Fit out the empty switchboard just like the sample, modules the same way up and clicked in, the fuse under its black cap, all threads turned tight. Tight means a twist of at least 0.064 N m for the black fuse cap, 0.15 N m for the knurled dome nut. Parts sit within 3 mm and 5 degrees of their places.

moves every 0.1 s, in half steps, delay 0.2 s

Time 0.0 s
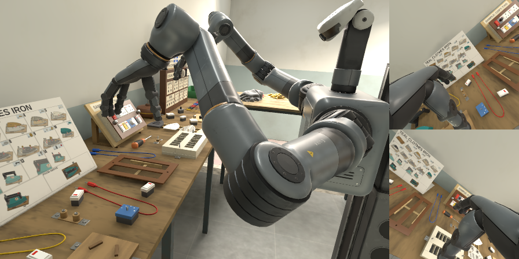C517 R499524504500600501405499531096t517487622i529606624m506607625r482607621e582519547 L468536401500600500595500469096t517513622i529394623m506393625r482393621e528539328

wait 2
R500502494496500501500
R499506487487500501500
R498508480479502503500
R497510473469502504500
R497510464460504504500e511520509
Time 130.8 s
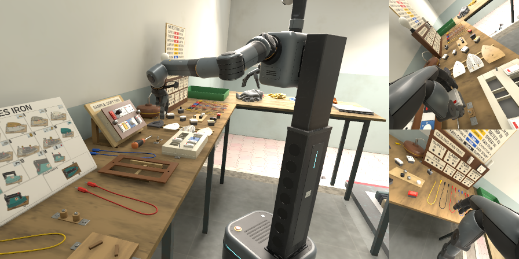C517 R606554721500600500416500555096t517487622i529606623m506607625r482607621e687546656 L467575560501600500496500400040t516484624i526428624m506428625r486457556e534510487

L511502500500522500500
L523506498500544500500
L534508499500564500500
L541508497500578500500
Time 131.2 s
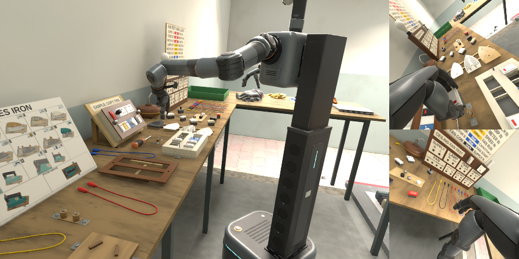C517 R607554721500600500416500555096t517487622i529606623m506607625r482607621e687546656 L468575560501600500487500401040t516484624i526428624m506428625r486457556e533511488

L547510498500588500500t503481497e465494527
L548510496499592499500e462488530
L548510496499592499500e465492530
L547512498499592499500e471494527
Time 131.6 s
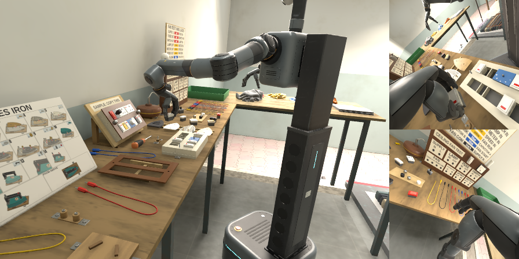C517 R606554721500600500416500555096t517487622i529606623m506607625r482607621e687546656 L477577559500600500436500423040t516484624i526428624m506428625r486457556e528511492

L547514498500590500500e473492524
L544524498500582500500
L540534496499572499500
L528542498499552499500
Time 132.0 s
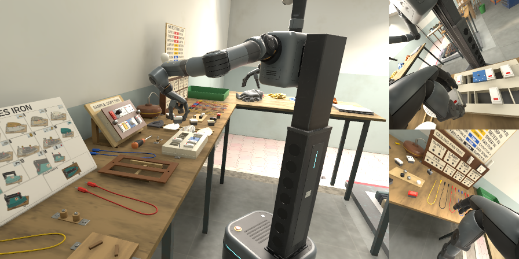C517 R606554721500600500416500555096t517487622i529606623m506607625r482607621e687546656 L487580559500600501401500483040t517484624i526428624m506428624r486457556e521509498

L516544499500532500500
L507534499500514500500t501481497
L503520500500504500500
L503510500
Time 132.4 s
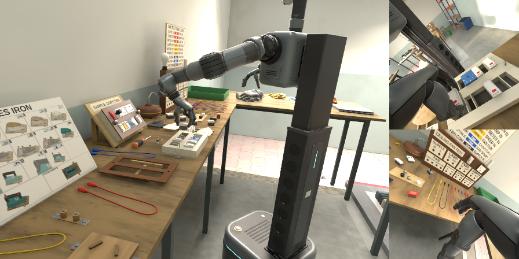C517 R606554721500600500416500555096t517487622i529606623m506607625r482607621e687546656 L494589558501600500403501525040t518484624i526428624m506428624r486457556e519512502

hold
hold
hold
L496498496
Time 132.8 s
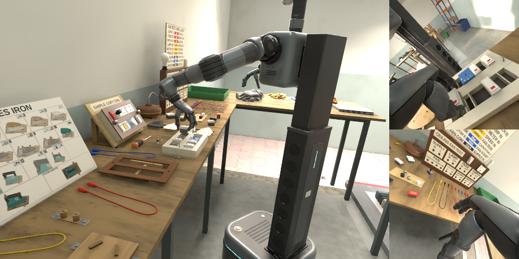C517 R606554721500600500416500555096t517487622i529606623m506607625r482607621e687546656 L494591558501600500404501526040t517484624i526428624m506428624r486457556e519514502

L493500490501500499500
L491502487503502497500
L491504487504502496500
L495510491
L499516496
